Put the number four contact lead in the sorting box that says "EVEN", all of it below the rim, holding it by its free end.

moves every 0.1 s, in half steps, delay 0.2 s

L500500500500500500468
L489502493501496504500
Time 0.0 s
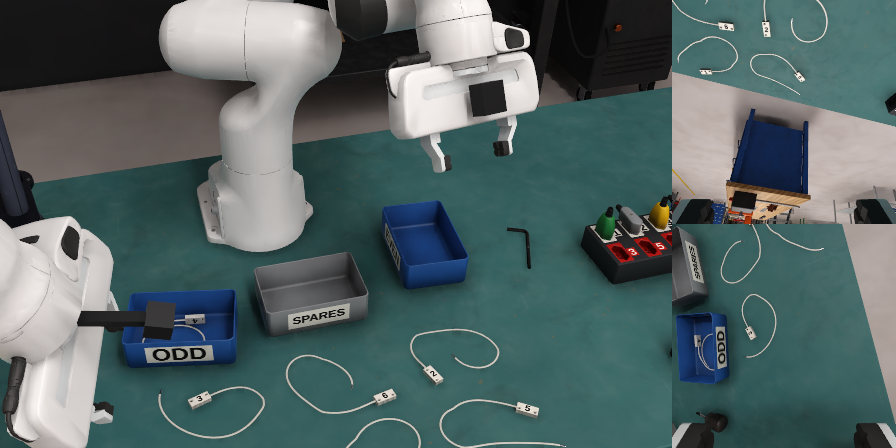C540 R451655379532590530503531405080e316598357 L546640448519586453585510552080e496603584

L475508483503490509500
L475508483503490509500e495452478
L487504492e461426473
Le440416465
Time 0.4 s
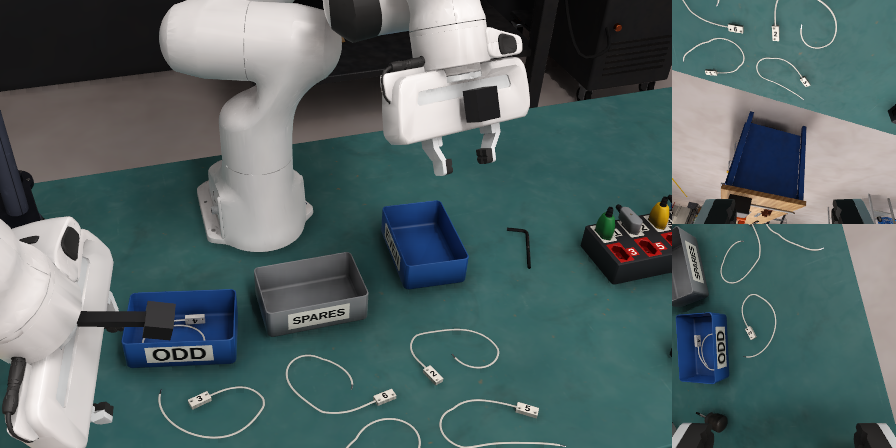C540 R451655379532590530503531405080e316598357 L543641446517587455583512555054e498600582

Le436420460
L503500501e437428456
L503500501500500500500e439438455
Le442446454
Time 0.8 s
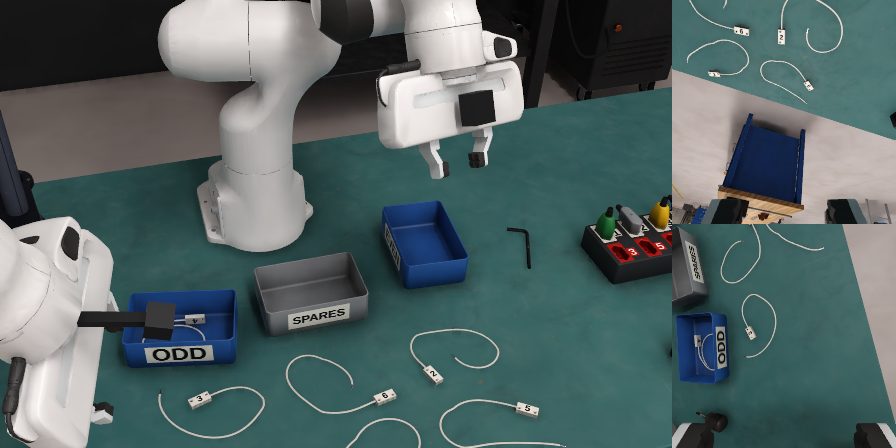C540 R451655379532590530503531405080e316598357 L542641445516588456581513556048e487583575

Le444454453
Le447460454
Le451466455
Le454472456
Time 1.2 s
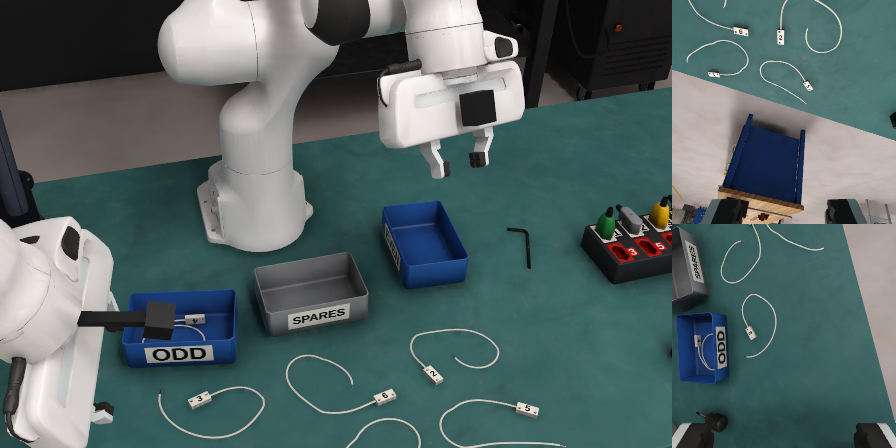C540 R451655379532590531504531405080e316598357 L542641445516588456581513556048e474571565

Le456476458
Le456480458
L492502496501498502476e464484461
L466510480504486511500
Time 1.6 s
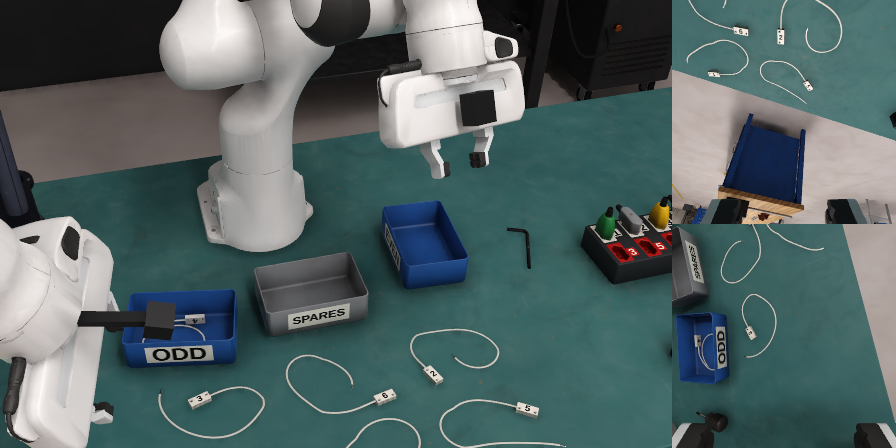C540 R451655379532590530504531405080e316598357 L542641445516588456582513556048e464565555

L440518465509476520500
L421526459512470523500
L411528460512466523500e487490473
L408528463509466520500e482492477
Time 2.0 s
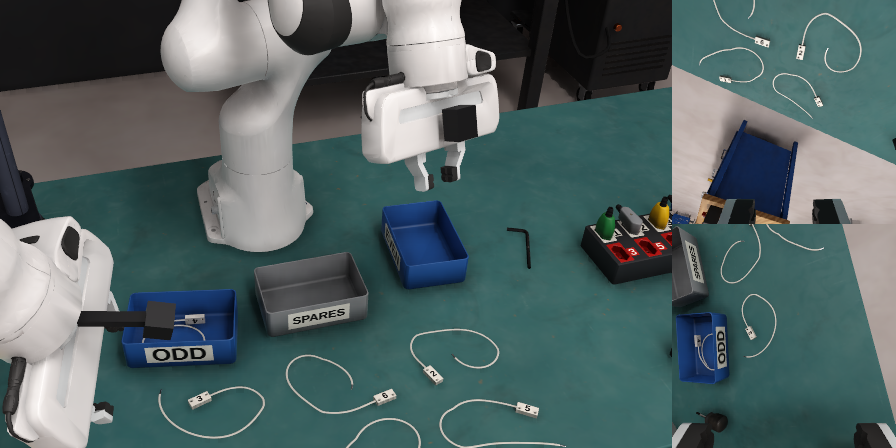C540 R451655379532590530504531405080e316598357 L533644440512591461572519567025e459561548

L406530470508466518500
L403534475506466519500
L406534483503468516500
L417532490503474514500
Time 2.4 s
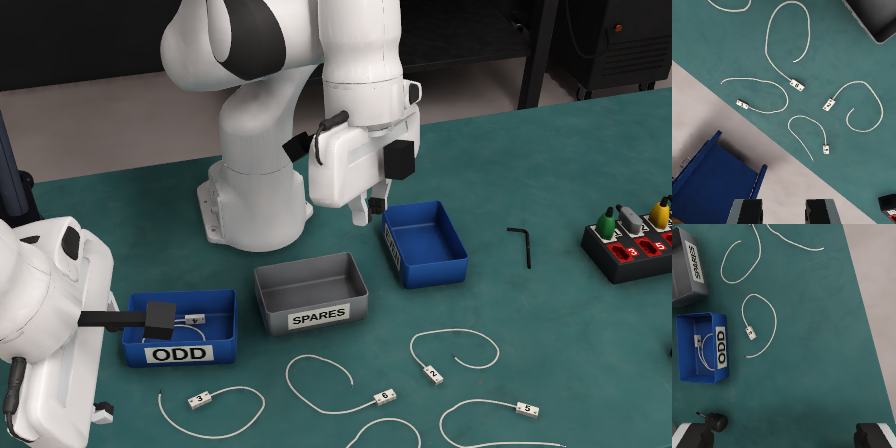C540 R451655379532590530504531405080e316598357 L515650433508595470551522583024e456560543

L426526493502478512500e480504496
L432526498502480512500e434514484
L433528501501480510500e404530484
L432532506503480509500e406538491
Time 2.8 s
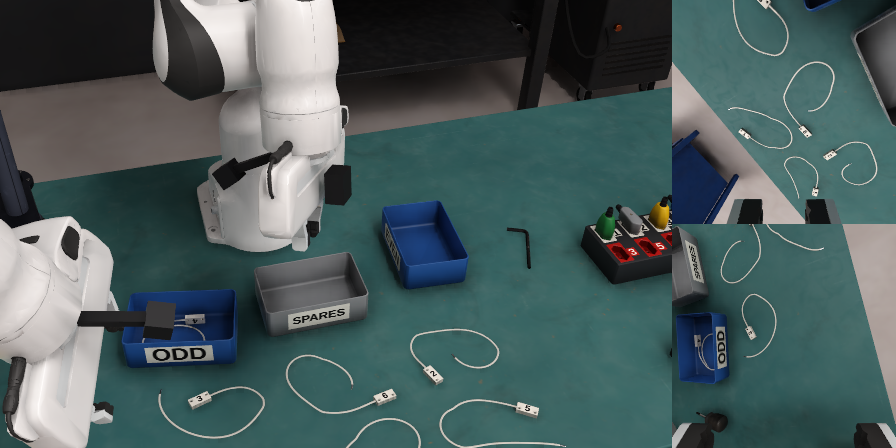C540 R451655379532590530504531405080e316598357 L494658430504597475526523594024e453560542

L427534510504480511500e412550502
L419540516506478513500e412564515
L415546522509476514500e420574525
L415550529513476513500e443568532
